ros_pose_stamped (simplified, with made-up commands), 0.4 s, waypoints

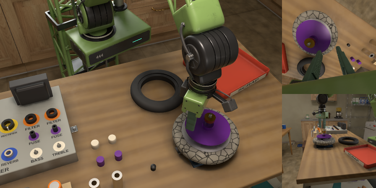R 799 -108 146, 0 -1 -100, 45 -89 1, 42. Base. Camera 1107 -507 769, -55 40 -73, 58 81 0
pose: {position: {x: 0.7992, y: -0.1081, z: 0.1463}, orientation: {x: 0.973, y: 0.230, z: 0.000, w: 0.003}}
gripper: {position: 0.0416}
base: {forward: 0.0000, left: 0.0000, turn_left: 0.000}

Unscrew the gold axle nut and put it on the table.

pose: {position: {x: 0.8054, y: -0.0469, z: 0.1426}, orientation: {x: 0.997, y: 0.082, z: 0.000, w: -0.002}}
base: {forward: -0.0001, left: -0.0002, turn_left: 0.000}
